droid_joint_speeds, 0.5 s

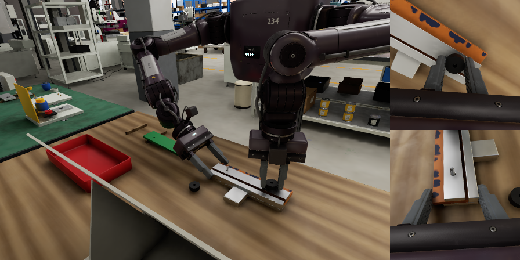R joints 76 40 -103 99 -22 17 -121, 469 53 870, 0 83 -55, 100 0 0, 63. L joints 94 47 -99 103 -83 1 174, 469 208 894, 0 0 -100, -46 89 0, 27. Torso joints 699. Base. Camera 894 366 1240, -67 -60 -43, -65 76 -5

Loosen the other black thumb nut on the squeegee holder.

[-0.01, -0.01, -0.01, -0.01, 0.01, 0.00, -0.01, 0.56, 0.04, -0.01, -0.07, 0.00, 0.05, 0.02, -0.25, 0.68, 0.007, 0.000, 0.000, 0.000]
